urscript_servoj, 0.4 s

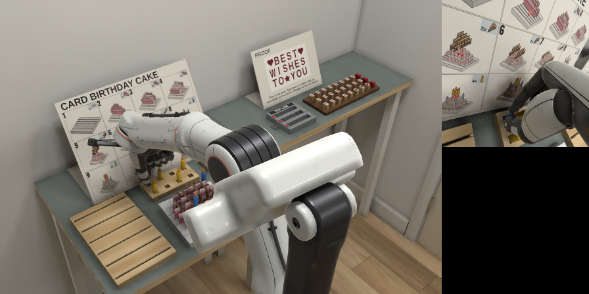R joints -2 21 98 -52 46 59, 719 -49 52, 1 1 -100, 75 -66 0, 0, tips 21 51 176, 23 81 178, 9 62 101, -14 57 90, -30 56 81. Torso joints 349. Base. Camera -234 387 973, 63 -46 -62, -59 -81 0
servoj([-0.0389, 0.3659, 1.7056, -0.9065, 0.8033, 1.0243])
rq_move(255)
set_thumb([0.021, 0.051, 0.176])
set_index([0.023, 0.081, 0.178])
set_middle([0.009, 0.062, 0.101])
set_ring([-0.014, 0.057, 0.090])
set_little([-0.030, 0.056, 0.081])
set_torso([0.349])
set_base([0.000, 0.000, 0.0000])

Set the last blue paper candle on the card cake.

servoj([-0.0388, 0.3259, 1.6753, -0.8749, 0.8679, 0.9395])
set_thumb([0.022, 0.060, 0.174])
set_index([0.024, 0.074, 0.176])
set_middle([0.009, 0.062, 0.094])
set_ring([-0.015, 0.058, 0.084])
set_little([-0.030, 0.057, 0.076])
set_base([0.000, 0.000, -0.0003])
